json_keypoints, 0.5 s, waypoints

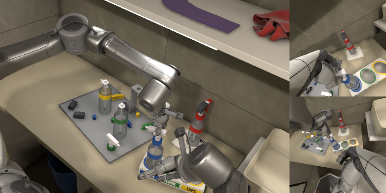R 432 -268 288, -51 59 -62, 82 13 -55, 72, tips 11 7 134, 25 95 135, 7 95 135, -12 95 131. L 613 -122 228, -5 -4 -100, -86 -50 7, 11, tips 16 -36 134, 26 -63 135, 7 -63 135, -11 -47 60. Base. Camera 29 -606 976, 55 55 -63, 75 -65 10
{"right": {"points": [494.1, -338.5, 362.7, 394.6, -274.0, 313.3, 470.2, -261.6, 262.6], "thumb": [11.4, 6.7, 133.8], "index": [25.0, 95.0, 135.5], "middle": [6.7, 94.7, 135.0], "ring": [-11.8, 94.9, 130.9]}, "left": {"points": [619.2, -116.7, 347.6, 599.4, -129.5, 228.9, 625.9, -114.0, 226.8], "thumb": [16.2, -36.0, 134.0], "index": [25.8, -63.0, 135.0], "middle": [6.8, -63.1, 135.2], "ring": [-10.7, -47.0, 60.1]}, "base": [0.0, 0.0, 0.000]}

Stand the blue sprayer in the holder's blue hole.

{"right": {"points": [494.4, -338.6, 362.6, 394.8, -274.1, 313.3, 470.6, -261.6, 262.4], "thumb": [11.1, 7.0, 133.8], "index": [24.8, 95.5, 135.6], "middle": [6.6, 94.9, 135.0], "ring": [-11.7, 94.6, 131.2]}, "left": {"points": [620.1, -116.5, 346.7, 598.9, -130.1, 228.1, 628.0, -113.1, 225.8], "thumb": [16.1, -34.9, 134.0], "index": [25.8, -64.1, 135.0], "middle": [6.8, -64.1, 135.1], "ring": [-10.7, -46.4, 60.2]}, "base": [-0.1, 0.0, 0.000]}
